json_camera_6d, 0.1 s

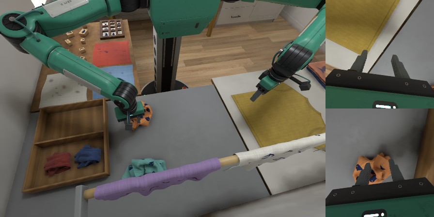R -139 63 704, -4 52 85, -95 25 -20, 44. L 430 -60 683, -3 52 85, -83 47 -31, 60. Base. Camera 719, 3 -52 -85
{"right": {"position": [-0.139, 0.063, 0.704], "rotation": [0.319, 0.813, -0.487, -0.947, 0.254, -0.197], "gripper": 0.044}, "left": {"position": [0.430, -0.060, 0.683], "rotation": [0.561, 0.717, -0.414, -0.827, 0.467, -0.312], "gripper": 0.060}, "base": [0.000, 0.000, 0.000]}

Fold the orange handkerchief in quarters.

{"right": {"position": [-0.139, 0.066, 0.708], "rotation": [0.319, 0.813, -0.487, -0.947, 0.254, -0.197], "gripper": 0.044}, "left": {"position": [0.430, -0.060, 0.683], "rotation": [0.561, 0.717, -0.414, -0.827, 0.467, -0.313], "gripper": 0.060}, "base": [0.000, 0.000, 0.000]}
